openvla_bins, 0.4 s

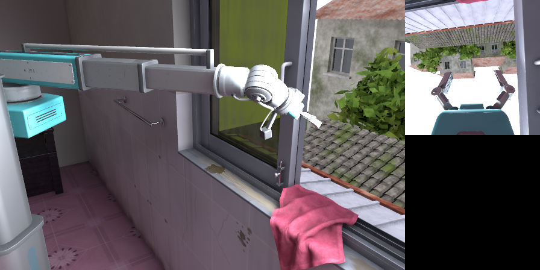R 281 -37 896, 73 43 53, -43 -30 85, 70. Camera 1555, -1 -94 -34

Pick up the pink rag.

165 142 80 131 147 131 254
